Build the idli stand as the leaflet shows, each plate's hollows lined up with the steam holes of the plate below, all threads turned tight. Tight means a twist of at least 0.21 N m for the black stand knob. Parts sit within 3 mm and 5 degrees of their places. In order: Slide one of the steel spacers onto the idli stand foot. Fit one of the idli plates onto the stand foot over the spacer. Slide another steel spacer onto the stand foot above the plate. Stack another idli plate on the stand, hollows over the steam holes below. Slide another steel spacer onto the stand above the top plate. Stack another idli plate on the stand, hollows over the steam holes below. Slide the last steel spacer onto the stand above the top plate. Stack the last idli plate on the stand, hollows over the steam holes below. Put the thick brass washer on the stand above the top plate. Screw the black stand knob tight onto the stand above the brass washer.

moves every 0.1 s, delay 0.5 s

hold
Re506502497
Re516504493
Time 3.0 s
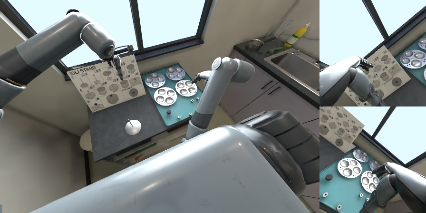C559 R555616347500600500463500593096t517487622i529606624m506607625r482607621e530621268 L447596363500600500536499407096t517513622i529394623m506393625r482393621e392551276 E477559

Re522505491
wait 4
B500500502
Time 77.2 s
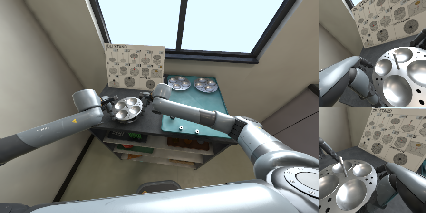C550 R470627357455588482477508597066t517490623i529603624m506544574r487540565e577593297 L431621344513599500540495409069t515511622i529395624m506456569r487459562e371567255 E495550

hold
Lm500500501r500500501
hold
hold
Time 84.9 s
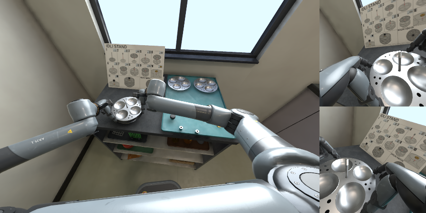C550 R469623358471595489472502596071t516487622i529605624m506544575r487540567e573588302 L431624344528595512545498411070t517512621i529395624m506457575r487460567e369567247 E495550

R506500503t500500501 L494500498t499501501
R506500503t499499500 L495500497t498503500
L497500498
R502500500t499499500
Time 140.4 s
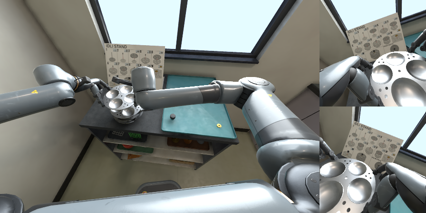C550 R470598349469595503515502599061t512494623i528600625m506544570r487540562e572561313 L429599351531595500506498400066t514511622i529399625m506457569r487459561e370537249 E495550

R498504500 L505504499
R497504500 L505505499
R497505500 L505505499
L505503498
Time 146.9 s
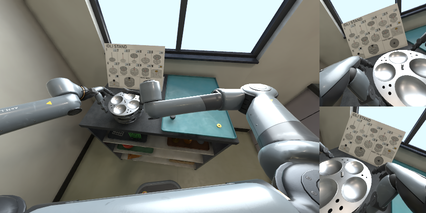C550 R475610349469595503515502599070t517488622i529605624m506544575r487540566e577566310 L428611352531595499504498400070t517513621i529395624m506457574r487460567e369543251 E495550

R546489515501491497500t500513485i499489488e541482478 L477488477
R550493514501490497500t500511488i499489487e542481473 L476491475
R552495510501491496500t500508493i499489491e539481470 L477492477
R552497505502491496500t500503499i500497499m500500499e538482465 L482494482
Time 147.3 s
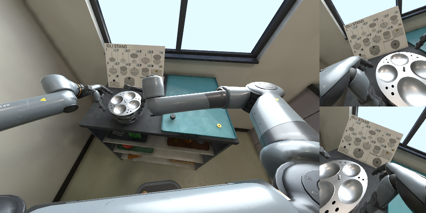C550 R477606349469595503515502599063t517493623i528600625m506544575r487540566e580563309 L426608352531595499505498400070t517513621i529395624m506457574r487460567e369539248 E495550

R552499501502490496500t500502499i500501499m500500501e536481461 L488496487
R552503497501490496500i500497498m500500501e533480458 L494498494
R551507494501490496500t500508498i499489496m500500498r500500499e526477458 L498500498
R549511490501490496500t500501500i500498500m500500499r500500501
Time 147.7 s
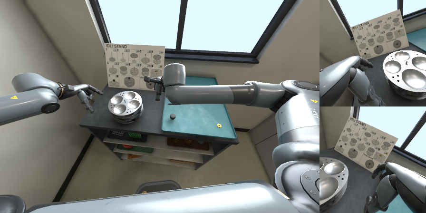C550 R497599355474597500502500600030t517515610i527580613m506544575r487540566e596556300 L416600343531595500505498400070t517513621i529395624m506457574r487460567e371529237 E495550

R548515487501491496500r500500501
R546519484501491496500m500500501
R544522481501490497500t500498500
R543523480501490497500
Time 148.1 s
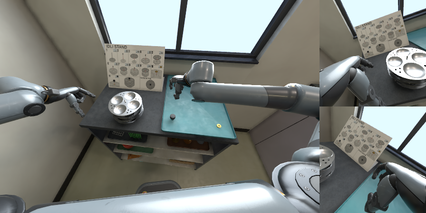C550 R520600356480598500487498599024t517519608i527575609m506544575r487540566e611548283 L410599338531595500505498400070t517513621i529395624m506457574r487460567e373524230 E495550

R542524480501491496500
R542524480501491496500
R543524480500491496500
R543523481501491496500
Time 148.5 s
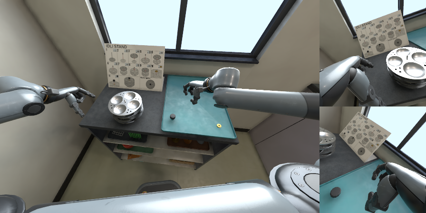C550 R540605350486599499473497596021t517521608i526573609m506544574r487540567e618538265 L410599337531595499505498400070t517513621i529395624m506457574r487460567e373524230 E495550

R542523481501490496500
R540522481501491496500
R536520483501492497500
R528515487500493497500
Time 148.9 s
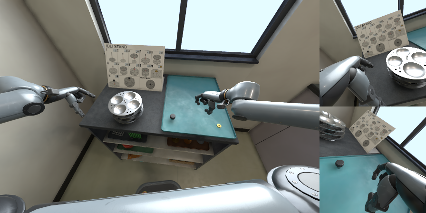C550 R559616341491600500459496591022t517520607i526573609m506544575r487540567e619530251 L410599337531595499505498400070t517513621i529395624m506457574r487460567e373524230 E495550

R518510491500495498500
R509505496
hold
hold
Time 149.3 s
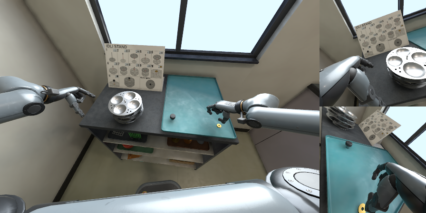C550 R575624333495600500448497586022t517520607i526573609m506544575r487540567e618524245 L410599337531595499505498400070t517513621i529395624m506457574r487460567e373524230 E495550

hold
hold
R497504498
R494509497
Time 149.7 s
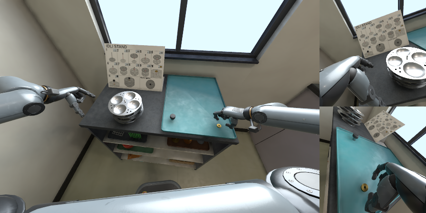C550 R585630328498600502441498581022t517520607i526573609m506544575r487540567e617524244 L410599337531595499505498400070t517513621i529395624m506457574r487460567e373524230 E495550

R493512497
R495512498
R498512499
R500510500
R500506500
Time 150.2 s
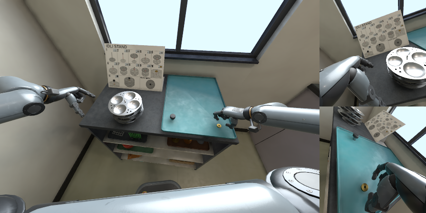C550 R585631328499600501441498581022t517520607i526573609m506544575r487540567e617524244 L410599337531595499505498400070t517513621i529395624m506457574r487460567e373524230 E495550

Rt500501500
hold
Rt500502500i500497500
Rt500508500i499492500
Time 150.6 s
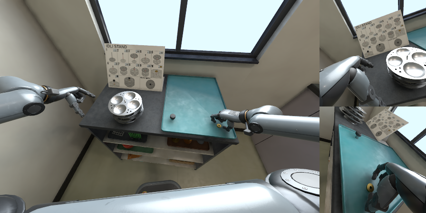C550 R583635327499600501441499581022t517520607i526573609m506544575r487540567e618526246 L410599337531595499505498400070t517513621i529395624m506457574r487460567e373524230 E495550

Rt500512500i499488500
Ri499493500
Ri499495500
Rt501495500i500499499r500500499
Rt501497499i500497498m500500497r500500497
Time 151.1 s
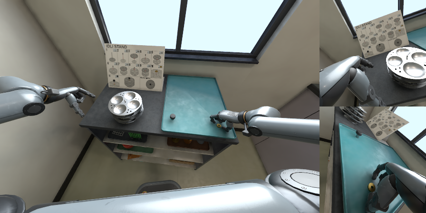C550 R583637327499600501441498581022t517520607i526573609m506544575r487540567e619527247 L410599337531595499505498400070t517513621i529395624m506457574r487460567e373524230 E495550

hold
Rt500501500i500497499m500500497r500500497
Ri500498500m500500497r500500497
Rt500502501m500500497r500500497
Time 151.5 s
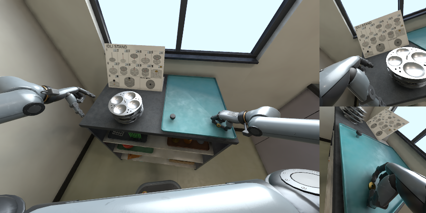C550 R583637327499600501441498581009t517528607i525563609m506544575r487540567e619527247 L410599338531595499505498400070t517513621i529395624m506457574r487460567e373524230 E495550

Ri500497500m500500497r500500497
Rm500500497r500500497
Rt500501500i500496499m500500497r500501498
hold
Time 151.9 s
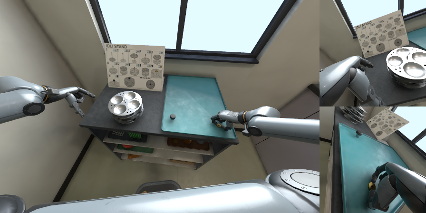C550 R583637327499600501441498581010t518526606i525561607m506544572r487540564e619527247 L410599337531595499505498400070t517513621i529395624m506457574r487460567e373524230 E495550

hold
Rm500501499r500501499
hold
hold
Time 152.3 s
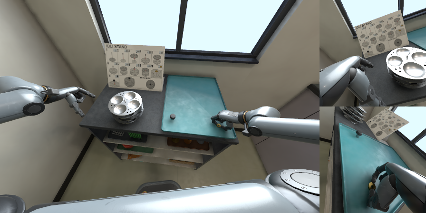C550 R583637327499600501441498581008t517528607i525561608m506544568r487540560e619527247 L410599337531595499505498400070t517513621i529395624m506457574r487460567e373524230 E495550

R501498500
R501494500
R501489500t500502499i500495499
R499483500
R492476503
R484471506
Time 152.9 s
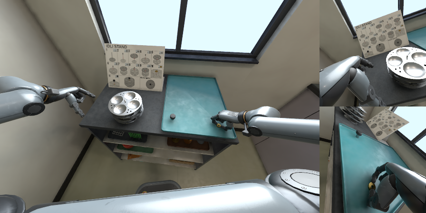C550 R583637327499600501441498581009t517528607i525561608m506545565r487542558e619527247 L410599337531595499505498400070t517513621i529395624m506457574r487460567e373524230 E495550

R470472512
R459477517
R452481520
R452481521
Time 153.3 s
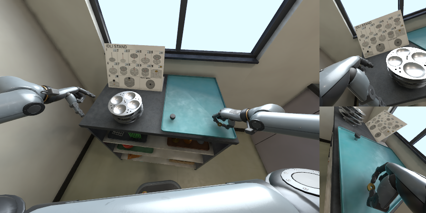C550 R583633327499600501441498581008t517528607i525560609m506545565r487542558e617524245 L410599337531595499505498400070t517513621i529395624m506457574r487460567e373524230 E495550

R452480521
R452480520
R452480520e499525535
R452480520
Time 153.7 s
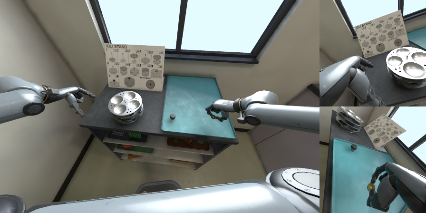C550 R569620333499600501441499581008t517528607i525560610m506545565r487542558e617523245 L410599337531595499505498400070t517513621i529395624m506457574r487460567e373524230 E495550

R452481520
R452481520
R451482518
R450483516
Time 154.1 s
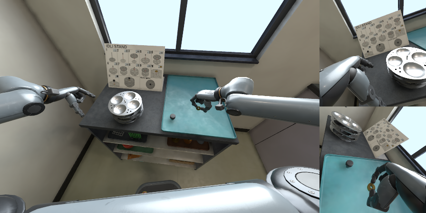C550 R548612342499600501441499581008t517528607i525560610m506545565r487542558e619534256 L410599337531595499505498400070t517513621i529395624m506457574r487460567e373524230 E495550

R449486513e471514542 L500500500
R447489509e466511541
R446493505e464511537
R445497501e461511534
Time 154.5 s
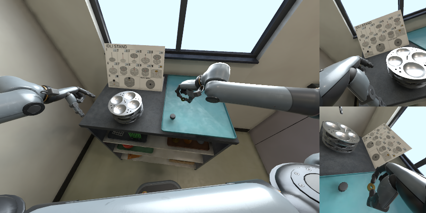C550 R530605350499600500441499581008t517528607i525560610m506545565r487542558e616544274 L410599337531595499505498400070t517513621i529395624m506457574r487460567e373524230 E495550

R445500499
R445501498
R445503497
R445505496
